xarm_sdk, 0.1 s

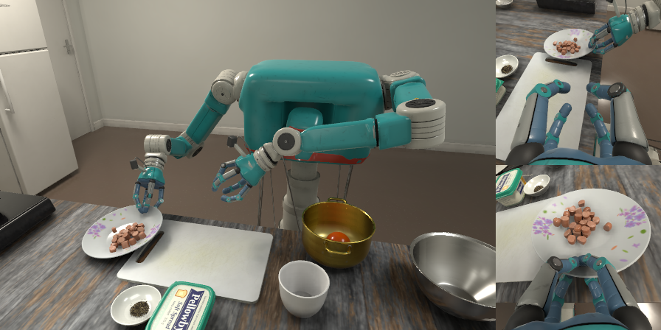R 410 -430 43, 76 11 -63, -48 -55 -68, 2, tips 0 -5 122, 7 0 123, 0 10 121, -11 0 122. L 414 -195 143, 15 -77 -62, -60 -57 57, 36, tips 0 25 123, 25 0 123, 0 -24 123, -25 0 123. Camera 1101 29 551, -88 -20 -43, -22 98 0
right.set_servo_cartesian([409.6, -430.2, 42.7, -133.0, -21.3, -62.8])
right.set_gripper_position(14)
right.move_thumb(0.0, -5.1, 121.8)
right.move_index(6.5, 0.0, 122.7)
right.move_middle(0.0, 10.4, 121.0)
right.move_ring(-10.5, 0.0, 121.9)
left.set_servo_cartesian([414.3, -195.2, 143.2, 137.4, -33.3, -19.9])
left.set_gripper_position(241)
left.move_thumb(0.0, 24.9, 122.8)
left.move_index(24.7, 0.0, 123.1)
left.move_middle(0.0, -24.3, 123.2)
left.move_ring(-24.7, 0.0, 123.1)

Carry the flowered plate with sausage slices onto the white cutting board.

right.set_servo_cartesian([405.4, -421.3, 42.4, -133.2, -20.8, -62.4])
right.set_gripper_position(0)
right.move_thumb(0.0, 16.5, 105.0)
right.move_index(-26.5, -1.0, 91.7)
right.move_middle(0.0, -15.6, 102.0)
right.move_ring(19.4, -1.0, 97.7)
left.set_servo_cartesian([414.3, -195.2, 143.3, 137.4, -33.3, -19.9])
left.set_gripper_position(243)
left.move_thumb(0.0, 25.1, 122.8)
left.move_index(24.3, 0.0, 123.4)
left.move_middle(0.0, -24.6, 123.3)
left.move_ring(-24.3, 0.0, 123.4)
